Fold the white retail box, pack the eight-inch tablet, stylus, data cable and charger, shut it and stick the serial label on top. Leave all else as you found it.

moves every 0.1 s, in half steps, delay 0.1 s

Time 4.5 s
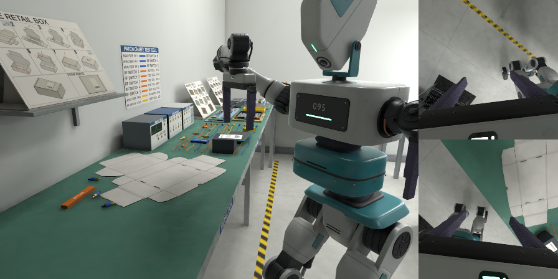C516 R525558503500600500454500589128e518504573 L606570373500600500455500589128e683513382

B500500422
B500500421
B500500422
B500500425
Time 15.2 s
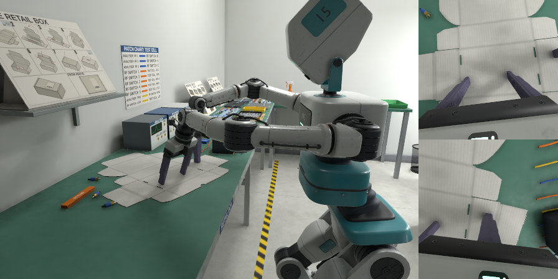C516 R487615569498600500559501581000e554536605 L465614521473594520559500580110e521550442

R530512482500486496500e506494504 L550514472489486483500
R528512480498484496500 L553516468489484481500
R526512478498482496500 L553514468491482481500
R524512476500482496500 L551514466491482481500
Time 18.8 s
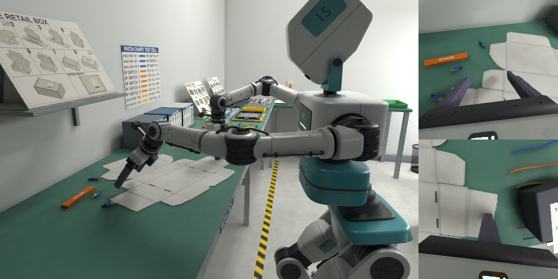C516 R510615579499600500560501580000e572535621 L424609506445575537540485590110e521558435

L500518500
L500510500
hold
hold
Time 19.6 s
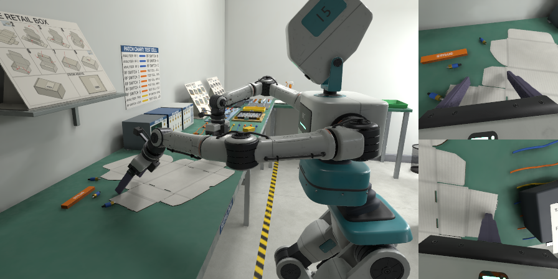C516 R510615579500600500559500581000e571535620 L426612505444574537541486590110e521559432

R500510500500490500500 L530508470493494487500
R500510500500490500500 L533510467491492485500
R500510500500488500500 L539510463489492483500
R500510500500486500500 L543512461489494481500
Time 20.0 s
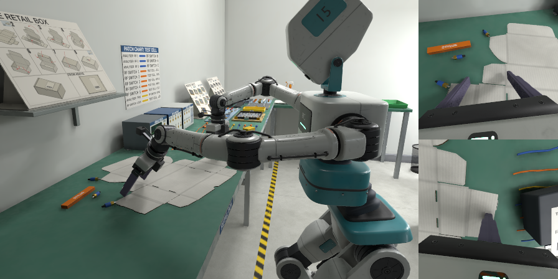C516 R510615578499600500553500585000e572535620 L433612498449580530536489593110e522556425

R500510502500486498500 L545512461492492479500
R500510502500486500500 L549512462492492479500
R500510502500486500500 L551510462492492479500
R500510500500484500500e498498498 L553510462492492477500
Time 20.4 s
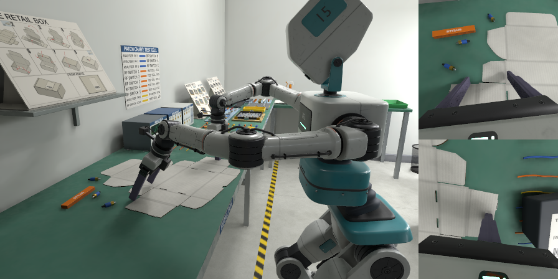C516 R510615578500600500545500589000e572535621 L441613491457587524532490594110e523554421

R500510502500484500500 L555510464492494477500
R500510500500486500500 L555510466494494477500
R500510502500486498500 L553508470496494480500
R500510500500486500500 L550508474496496480500
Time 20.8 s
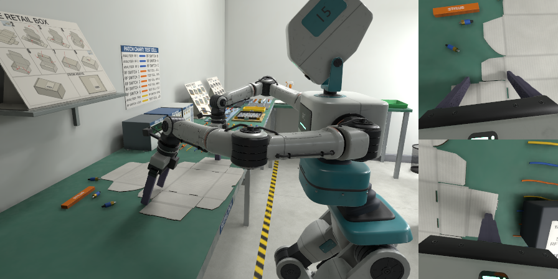C516 R510615578500600500535501594000e572535620 L453614484468593517527491596110e524552416

R500510500500488500500 L548506476498496480500
R500510500500488500500 L546506478497496482500
R500510500500490500500 L542506481499496484500
R500510502500492500500 L533504487499496486500
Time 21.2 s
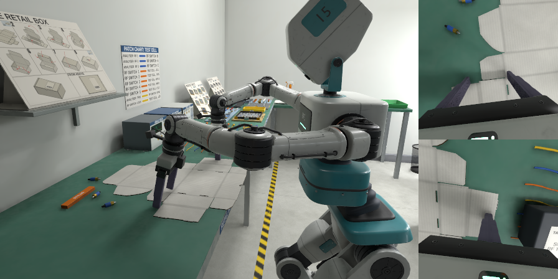C516 R510615578500600500526500597000e572535620 L463614479479597515524491597110e525551412

R500510502500494500500 L521496492499496490500
L508484499
R500504502 L503468510500500496500
R498494502 L510462523498500496500
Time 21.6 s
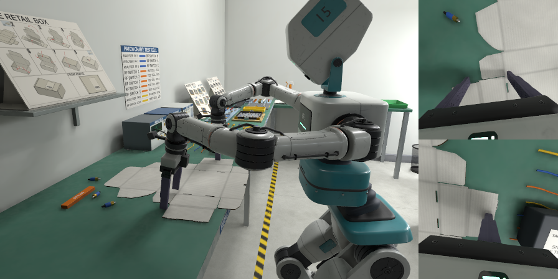C516 R510615578500600500522500598000e572536621 L467612477485598514522490597110e526550410

R494474500 L535472541494500494500
R484456495 L560484555491500491500
R457460487 L573492564489500489500
R428474478e444482453 L577494566489502489500
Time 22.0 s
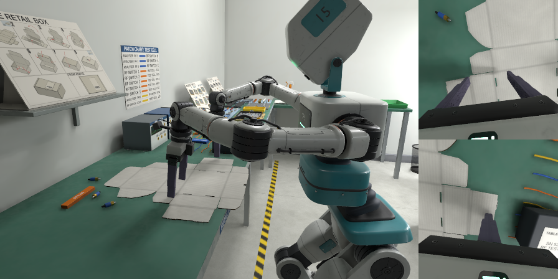C516 R509610578500600500521500598000e571534620 L475606485490599510521492597110e524546417

R412484473e431486438 L577496566491502489500
R408488473 L573494562491500489500e496484556
R420490476 L554494546493500491500
R437492483 L534496529496500494500
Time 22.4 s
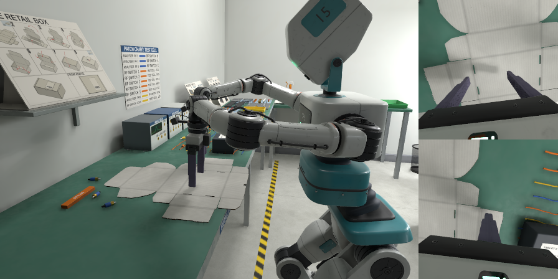C516 R491606573501600500522500598000e558531607 L491605500497600502521498598110e522543429

R465496489 L515500513
hold
hold
hold
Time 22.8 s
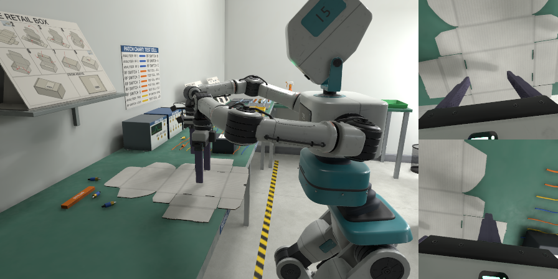C516 R483605570500600500521500598000e551532600 L495605504500600501521499598110e522542433

R500504500 L500518500
R500510500 L500536500
R500526500 L500544500
R498542500 L500544498
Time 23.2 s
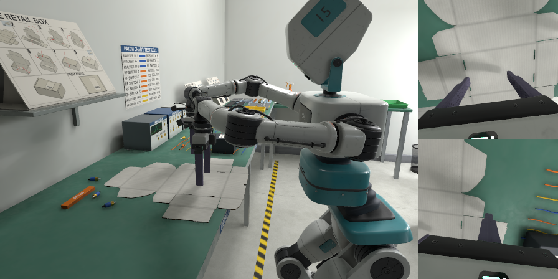C516 R483606570500600500521500598000e552533600 L495608504500600501521499598110e522544433

R498548498 L500536500
R498542496 L500528500
R499526490 L500516500
R497512486 L500516500
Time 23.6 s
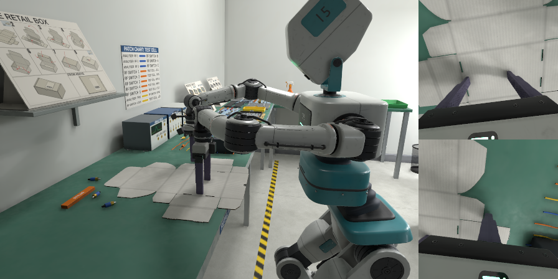C516 R483615569500600500521500598000e550537601 L495615503500600501521500598110e521548432

R495502488 L500516500
R495492490
R495480488
R495470486496498502500
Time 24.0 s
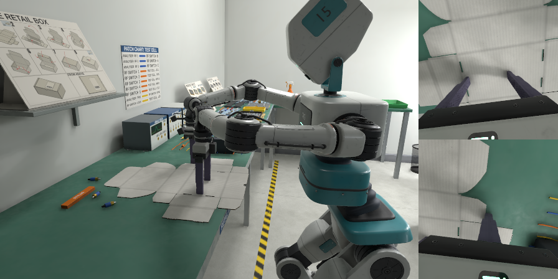C516 R483616568500600501522499598000e550537599 L495615503500600500521500598110e521548433

R494458477490498503500
R490452469484500503500
R489454457480500504500
R486462447477500506500
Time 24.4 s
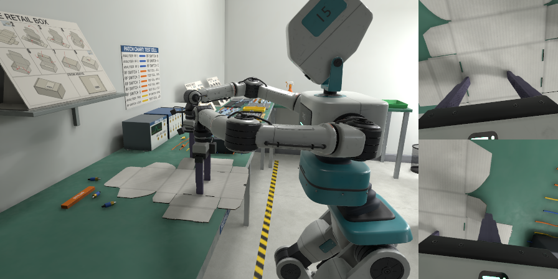C516 R482607566499600496522504598000e550535600 L495615503500600500521500598110e521548433

R483476438475498506500
R483494434478498504500
R483516434480500504500e491514493
R483534438484500503500e491518491
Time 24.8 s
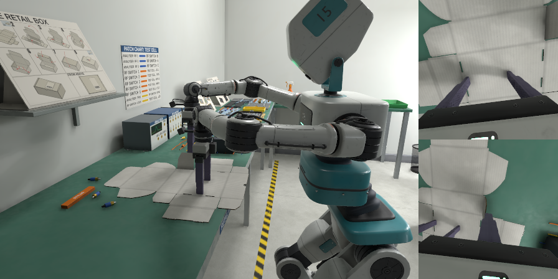C516 R480599554495598480521521596000e550534600 L495615503499600500521500598110e521548433

R484544445488500501500e485524487
R486536449490500503500e485520487
R489544461
R492546473
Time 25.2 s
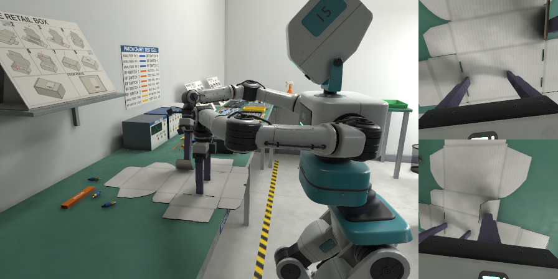C516 R477606542494595470520530593000e547539597 L495615503500600500521500598110e521548433

R495536484
R497520492
R500494504
R503472514
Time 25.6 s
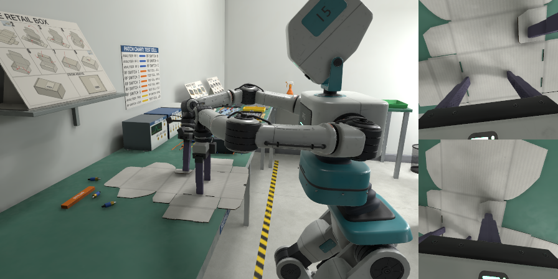C516 R476614538493595470520531593000e546542595 L495615503500600500521500598110e521548433

R506454531504500498500
R509446543508500497500
R510444555514500495500
R513450565520500496500
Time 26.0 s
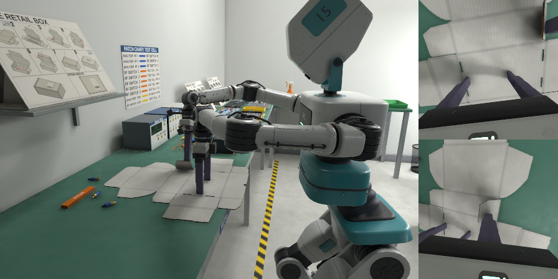C516 R477605544494596473521528594000e548538597 L495615503500600500521500598110e521548433

R513460559518500495500
R510470545514500495500
R504484524
R499496508
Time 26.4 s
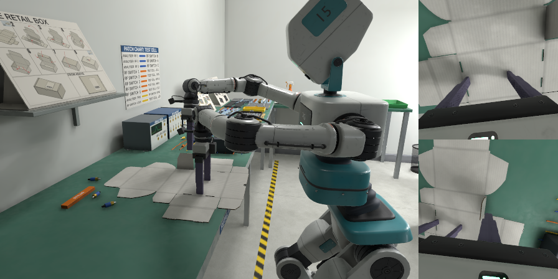C516 R480595556497599485521515596000e550532598 L495615503500600500521500598110e521548433

hold
hold
hold
hold
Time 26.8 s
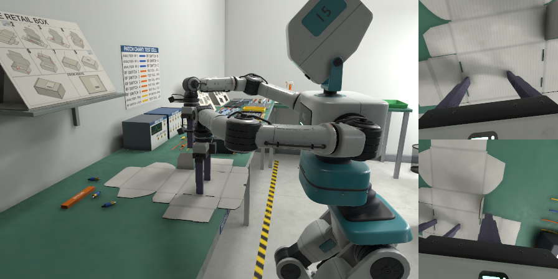C516 R480594557497599486521514597000e550531598 L495615503500600500521500598110e521548433

R498504500
hold
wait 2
R528510500502500500500e517490519
R560520501506498498500
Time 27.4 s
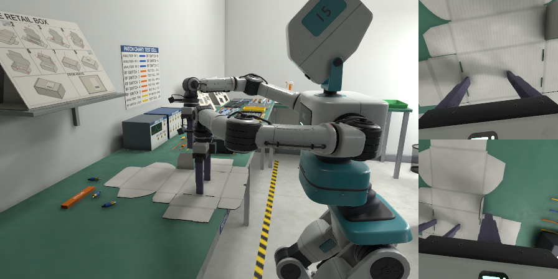C516 R481595557497599486521514597000e552530599 L495615503500600500521500598110e521548433

R582526503506500498500
R592528501506500498500
R598528502506500496500
R598528502506500496500e545496540
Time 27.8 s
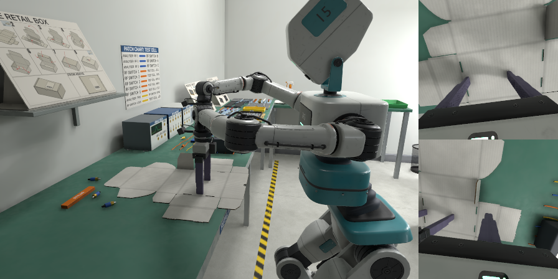C516 R497600557497600491521510597000e559529608 L495615503500600500521500598110e521548433

R596530502506500496500e543496534
R596530502506500496500e542500531
R594530502506500496500e536504527
R590530501506500494500
